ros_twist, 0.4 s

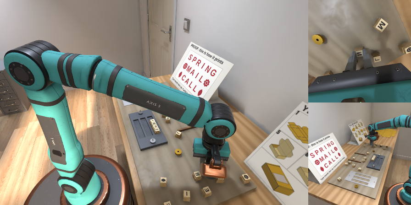R 634 -157 863, 0 0 -100, 97 -26 0, 19. Camera 424 -503 1419, 6 81 -58, 100 -9 -2

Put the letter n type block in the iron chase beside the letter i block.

twist: {linear: {x: -0.021, y: 0.033, z: 0.101}, angular: {x: 0.00, y: -0.02, z: 0.07}}
gripper: {position: 0.013}
